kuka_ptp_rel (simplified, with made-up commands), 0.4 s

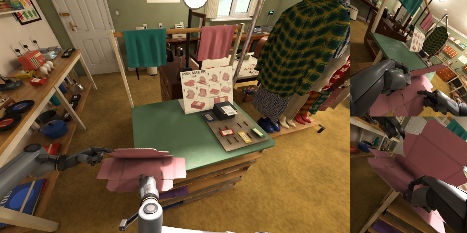R joints 6 15 -77 102 -40 -73 79, 354 101 796, 22 6 -97, 96 14 23, 0, tips 35 77 95, 29 109 121, 6 40 65, -13 38 60. L joints 2 65 -14 88 138 -69 -10, 442 284 912, -41 -86 -31, -91 38 14, 0, tips 36 -78 94, 29 -104 122, 6 -40 65, -13 -38 60. Torso joints 695. Base. Head -6 43. Camera 131 -10 1455, 73 -7 -68, -10 -100 0

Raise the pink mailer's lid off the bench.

R: PTP_REL {A1 -0.01, A2 0.17, A3 0.10, A4 0.27, A5 0.13, A6 0.03, A7 -0.10}
L: PTP_REL {A1 1.70, A2 0.04, A3 1.22, A4 -6.41, A5 0.80, A6 -5.68, A7 -1.81}
L: SET_thumb({thumb_x 0.4, thumb_y 2.5, thumb_z 1.7})
L: SET_index({index_x 0.6, index_y -6.9, index_z -2.1})
SET_torso({t1 -0.8})
SET_base({forward -0.1, left 0.0, turn_left -0.04})
